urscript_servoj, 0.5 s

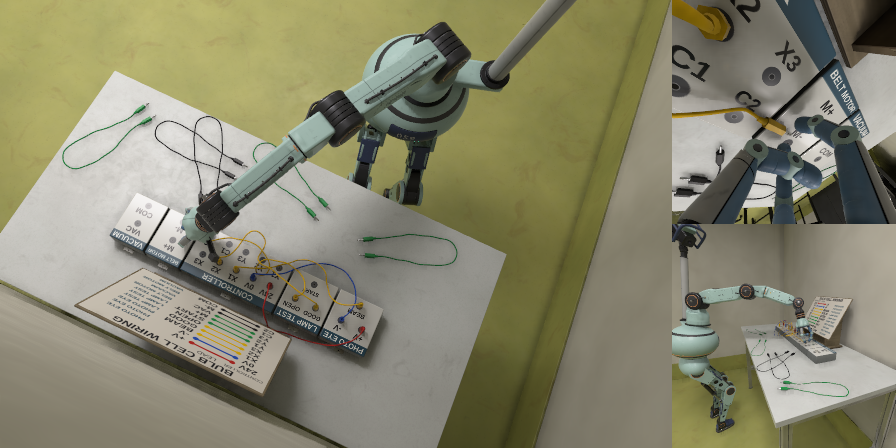R joints 45 68 34 -13 58 54, 468 -593 71, -3 -36 -93, -3 -93 37, 34, tips 0 28 102, 20 11 147, -20 12 147. Torso joints 269. Base. Camera 871 -331 1531, -31 8 -95, -9 99 11
servoj([0.7878, 1.1930, 0.6005, -0.2196, 1.0167, 0.9350])
rq_move(195)
set_thumb([0.000, 0.028, 0.102])
set_index([0.020, 0.011, 0.147])
set_middle([-0.020, 0.012, 0.147])
set_torso([0.269])
set_base([0.000, 0.000, 0.0000])

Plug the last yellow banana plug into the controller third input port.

servoj([0.7013, 1.1059, 0.7556, -0.5035, 0.9884, 1.3556])
set_index([0.019, 0.010, 0.146])
